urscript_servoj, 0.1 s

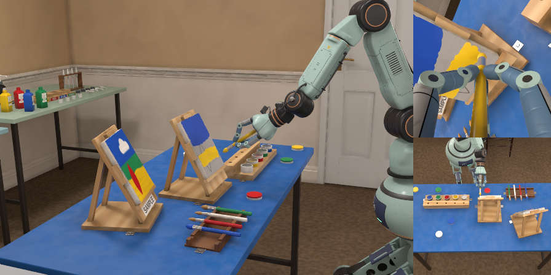R joints -13 7 130 -125 31 -36, 518 23 170, 78 -22 -58, -56 15 -81, 6, tips 0 -12 145, 10 4 145, -9 4 145. Torso joints 177. Base. Camera 427 1634 608, 12 -96 -25, -99 -12 -1
servoj([-0.2292, 0.1253, 2.2623, -2.1860, 0.5374, -0.6239])
rq_move(245)
set_thumb([0.000, -0.012, 0.145])
set_index([0.010, 0.004, 0.145])
set_middle([-0.009, 0.004, 0.145])
set_torso([0.177])
set_base([0.000, 0.000, 0.0000])

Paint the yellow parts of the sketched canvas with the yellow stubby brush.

servoj([-0.2504, 0.0742, 2.2771, -1.9787, 0.5459, -0.8156])
rq_move(241)
set_thumb([0.000, 0.011, 0.131])
set_index([-0.008, -0.012, 0.129])
set_middle([0.007, -0.009, 0.133])
